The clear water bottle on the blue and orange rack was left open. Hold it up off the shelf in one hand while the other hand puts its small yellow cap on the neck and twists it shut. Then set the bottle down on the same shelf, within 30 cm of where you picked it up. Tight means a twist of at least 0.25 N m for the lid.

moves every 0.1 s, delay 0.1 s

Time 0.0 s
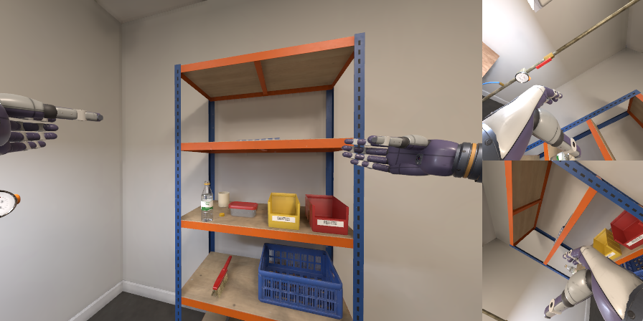C500 R569490337404483524525497597096t515488623i521606624m504606625r487607622l472604602e624574270 L423480324522486596597498477096t515512623i521394624m504394625r487393622l472396602e373536259 E515500

hold
E499510
E496536
E492569
E489597
E488608
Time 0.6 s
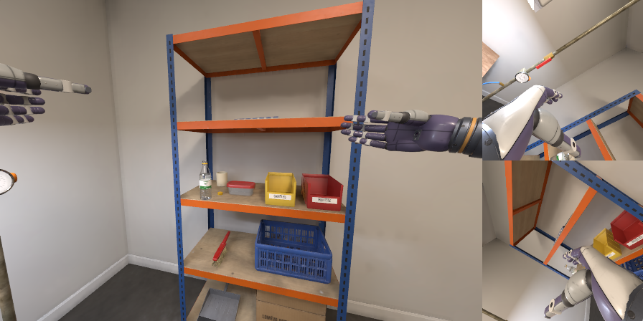C510 R567486338404483522523497597096t515488623i521606624m504606625r487607622l472604602e624570272 L421476322520486597598498479096t515512623i521394624m504394625r487393622l472396602e372532256 E514510

E489599
E492570
hold
hold
hold
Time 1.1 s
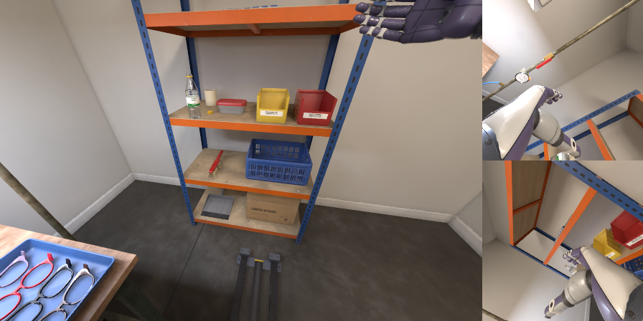C533 R562476343403483518519497598096t515488623i521606624m504606625r487607622l472604602e621560279 L417466320516486598599498484096t515512623i521394624m504394625r487393622l472396602e371522252 E511533

hold
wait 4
Li501500500r500513502l500503502
Li502500500m501500500r500546492l502524507
Lm502500500r502561468l506556494
Li502500500r503550450l507561465
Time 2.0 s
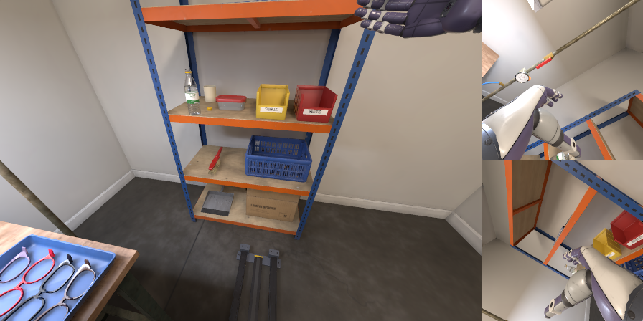C534 R561475343403483518519497598096t515488623i521606624m504606625r487607622l472604602e621560279 L417466320516486598599498484096t515512623i522395624m504394625r487411623l472402606e371522252 E511534

Lr502522454l505538452
Lr501505475
Lr500500491l500499486
Lr500500497l500500496
L500501501l500500498
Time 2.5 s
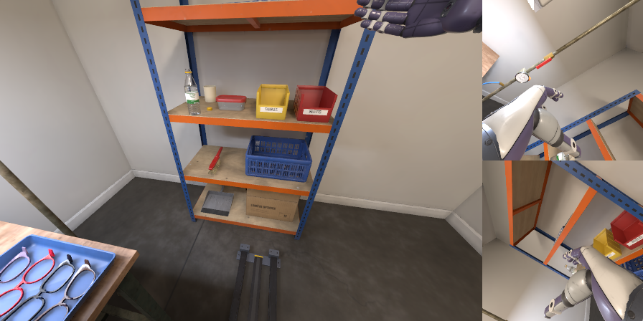C534 R561475343403483518519497598096t515488623i521606624m504606625r487607622l472604602e621560279 L417466320516486598599498484096t515512623i524395624m506394625r490460568l479461562e371522252 E511534

L499503506499501502500
L498507514497501504500
L497512523494502506500e497507502
L497518531492504508500e496510502
L496524539491505511500e494514502
